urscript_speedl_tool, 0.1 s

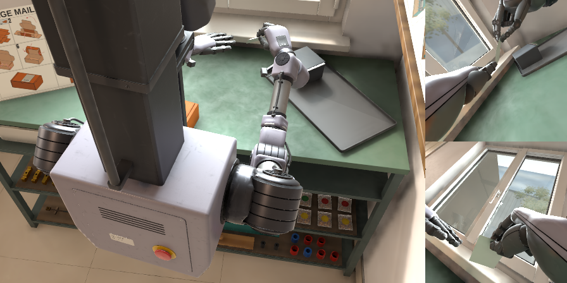R 146 870 1210, -32 52 79, -9 -85 52, 0, tips 15 42 124, 21 52 125, 5 55 124, -12 43 56, -28 40 50. L -13 974 1213, 30 93 21, -71 37 -60, 28, tips 56 -104 74, 30 -140 101, 5 -153 103, -20 -144 98, -44 -122 85. Base. Camera 1866, -1 76 65, 100 2 0

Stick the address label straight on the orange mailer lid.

speedl(in_tool([0.000, 0.000, 0.000, 0.00, 0.00, 0.00]), a=5) # right
rq_move(255) # right
set_thumb([0.000, 0.000, 0.000]) # right
set_index([0.000, 0.000, 0.000]) # right
set_middle([0.000, 0.000, 0.000]) # right
set_ring([0.000, 0.000, 0.000]) # right
set_little([0.000, 0.000, 0.000]) # right
speedl(in_tool([0.000, 0.000, 0.000, 0.00, 0.00, 0.00]), a=5) # left
rq_move(181) # left
set_thumb([0.000, 0.000, 0.000]) # left
set_index([0.000, 0.000, 0.000]) # left
set_middle([0.000, 0.000, 0.000]) # left
set_ring([0.000, 0.000, 0.000]) # left
set_little([0.000, 0.000, 0.000]) # left
set_base([-0.135, 0.224, -0.22])
